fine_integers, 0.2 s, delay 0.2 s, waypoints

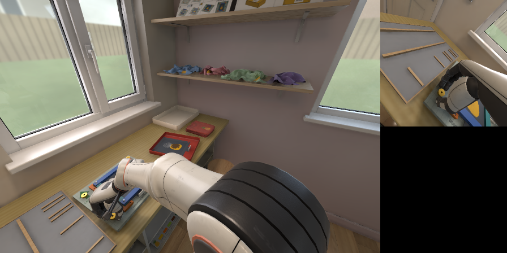R 481 94 839, 0 0 -100, 84 55 0, 31, tips 21 41 176, 33 92 178, 9 92 178, -14 57 93, -30 56 84. Base. Camera 7 95 1452, 64 -59 -49, -68 -73 0
48104,9365,83903,14895,27615,-49,3056,2107,4051,17641,3333,9245,17812,881,9229,17789,-1370,5681,9337,-2999,5568,8437,0,0,0

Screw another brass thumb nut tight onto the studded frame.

48096,9368,83904,15082,27583,-62,2596,2108,4353,17639,3327,8875,17812,881,8879,17789,-1377,5675,9339,-2961,5571,8439,35,-46,3
